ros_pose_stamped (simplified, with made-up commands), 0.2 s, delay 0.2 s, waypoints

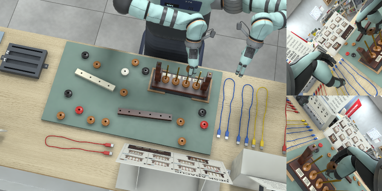R 495 96 1038, 0 0 -100, 99 12 0, 25, tips 13 20 104, 18 55 105, 3 59 105. L 475 284 1088, 0 0 -100, -99 17 0, 49, tips 12 -8 104, 18 -70 105, 3 -70 105. Base. Camera 1327 0 2583, -40 -5 -92, -18 98 3
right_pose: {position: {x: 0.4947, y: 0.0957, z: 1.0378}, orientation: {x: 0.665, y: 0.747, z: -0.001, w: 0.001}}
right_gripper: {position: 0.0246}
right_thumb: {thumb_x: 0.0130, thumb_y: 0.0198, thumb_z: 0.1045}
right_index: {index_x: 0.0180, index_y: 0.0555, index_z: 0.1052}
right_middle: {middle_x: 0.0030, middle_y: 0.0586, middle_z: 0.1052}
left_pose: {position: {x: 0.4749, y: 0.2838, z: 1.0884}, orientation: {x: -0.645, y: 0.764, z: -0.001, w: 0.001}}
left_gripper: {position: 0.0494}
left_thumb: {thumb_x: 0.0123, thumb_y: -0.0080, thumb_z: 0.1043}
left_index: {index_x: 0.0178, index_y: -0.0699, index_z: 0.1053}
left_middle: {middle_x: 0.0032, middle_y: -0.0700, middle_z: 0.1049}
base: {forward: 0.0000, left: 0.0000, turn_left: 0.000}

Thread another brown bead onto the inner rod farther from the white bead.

right_pose: {position: {x: 0.4947, y: 0.0957, z: 0.9828}, orientation: {x: 0.665, y: 0.747, z: -0.002, w: 0.000}}
right_gripper: {position: 0.0097}
right_thumb: {thumb_x: 0.0142, thumb_y: 0.0364, thumb_z: 0.1004}
right_index: {index_x: 0.0176, index_y: 0.0449, index_z: 0.1023}
right_middle: {middle_x: 0.0040, middle_y: 0.0516, middle_z: 0.1032}
left_pose: {position: {x: 0.4752, y: 0.2829, z: 1.0881}, orientation: {x: -0.645, y: 0.764, z: 0.001, w: -0.003}}
left_gripper: {position: 0.0495}
left_thumb: {thumb_x: 0.0124, thumb_y: -0.0078, thumb_z: 0.1043}
left_index: {index_x: 0.0178, index_y: -0.0705, index_z: 0.1052}
base: {forward: 0.0002, left: 0.0002, turn_left: -0.001}
